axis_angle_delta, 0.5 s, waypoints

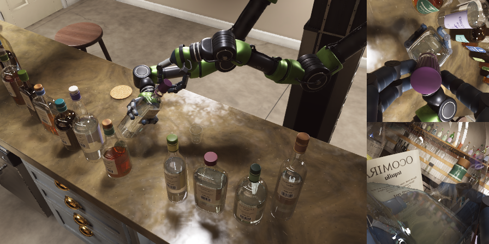R 677 -439 152, 92 37 15, 21 -78 59, 24, tips 0 -20 141, 12 20 142, -12 22 143. L 581 -384 263, 38 -47 -80, 28 -76 58, 25, tips 0 21 143, 12 -22 146, -12 -20 145. Camera 1288 189 959, -58 -42 -70, -55 83 -4

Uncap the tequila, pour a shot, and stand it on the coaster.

right position: 0.0 0.0 0.3; rotation: 0.38 0.83 0.40 0.7; gripper: 1.0; thumb: 0.0 2.1 -0.7; index: 0.0 -1.8 -0.5; middle: 0.0 -1.8 -0.4
left position: -0.2 0.2 0.4; rotation: -0.37 0.46 0.81 3.6; gripper: 1.0; thumb: 0.0 -2.9 -1.4; index: 0.0 2.5 -1.0; middle: 0.0 2.3 -1.0
